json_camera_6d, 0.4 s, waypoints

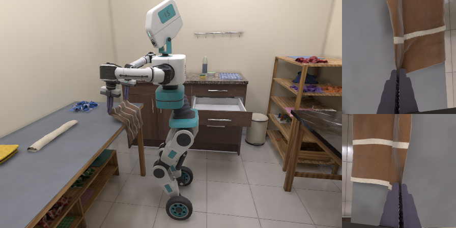R -382 -134 1750, -17 91 38, -97 -22 10, 3. L -435 -22 1449, -17 91 37, 97 22 -9, 3. Base. Camera 1351, -2 -94 -35
{"right": {"position": [-0.382, -0.134, 1.750], "rotation": [-0.169, 0.353, -0.920, -0.971, -0.217, 0.095], "gripper": 0.003}, "left": {"position": [-0.435, -0.022, 1.449], "rotation": [0.165, -0.344, 0.924, 0.972, 0.215, -0.094], "gripper": 0.003}, "base": [0.000, 0.000, 0.000]}

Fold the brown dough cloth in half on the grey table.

{"right": {"position": [-0.456, -0.141, 1.761], "rotation": [-0.170, 0.349, -0.921, -0.961, -0.266, 0.077], "gripper": 0.005}, "left": {"position": [-0.510, -0.028, 1.460], "rotation": [0.165, -0.348, 0.923, 0.961, 0.265, -0.072], "gripper": 0.000}, "base": [0.000, 0.000, 0.000]}
